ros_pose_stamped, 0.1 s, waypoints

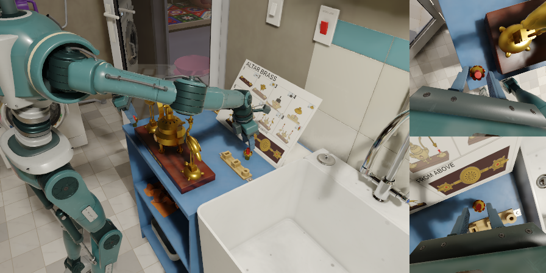R 547 -477 78, 24 -11 -96, -41 -91 0, 39. L 381 22 45, 22 -22 -95, -70 -71 0, 42. Base. Camera -263 -976 786, 60 54 -59, 68 -74 2
right_pose: {position: {x: 0.5474, y: -0.4773, z: 0.0782}, orientation: {x: 0.969, y: -0.207, z: 0.129, w: 0.029}}
right_gripper: {position: 0.0391}
left_pose: {position: {x: 0.3812, y: 0.0217, z: 0.0454}, orientation: {x: 0.913, y: -0.375, z: 0.148, w: 0.062}}
left_gripper: {position: 0.0421}
base: {forward: 0.0000, left: 0.0000, turn_left: 0.000}

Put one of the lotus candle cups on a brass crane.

right_pose: {position: {x: 0.5473, y: -0.4773, z: 0.0779}, orientation: {x: 0.970, y: -0.204, z: 0.129, w: 0.028}}
left_pose: {position: {x: 0.3812, y: 0.0215, z: 0.0454}, orientation: {x: 0.912, y: -0.376, z: 0.151, w: 0.060}}
left_gripper: {position: 0.0021}
base: {forward: 0.0000, left: -0.0002, turn_left: 0.000}
